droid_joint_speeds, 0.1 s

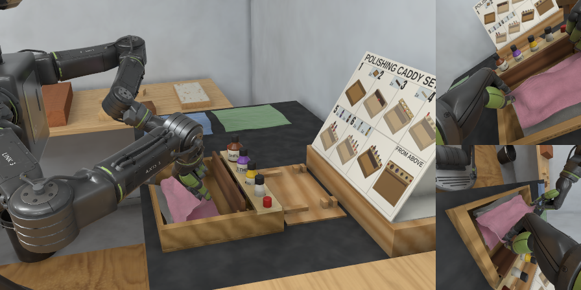R joints 63 63 -61 108 100 -67 -85, 466 -229 87, 49 2 -87, -36 92 -18, 0, tips 10 41 124, 20 46 124, 6 45 63, -10 43 56, -22 42 51. L joints 95 18 -105 122 -142 87 -64, 442 -21 92, 21 -13 -97, -98 -3 -21, 0, tips 15 -37 126, 16 -52 126, 6 -45 63, -10 -43 56, -22 -42 51. Torso joints 372. Base. Camera 332 -1124 591, 18 91 -39, 98 -21 -5

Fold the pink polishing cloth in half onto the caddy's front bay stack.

[-0.02, -0.05, -0.01, -0.08, -0.02, 0.01, -0.05, 0.99, 0.000, 0.000, 0.000, 0.000, 0.000, 0.000, 0.000, 0.000, 0.000, 0.000, 0.000, 0.000, 0.000, 0.000, 0.000, -0.03, 0.02, -0.03, -0.04, -0.05, -0.05, -0.02, 1.00, 0.000, 0.000, 0.000, 0.000, 0.000, 0.000, 0.000, 0.000, 0.000, 0.000, 0.000, 0.000, 0.000, 0.000, 0.000, 0.000, 0.000, 0.000, 0.00]
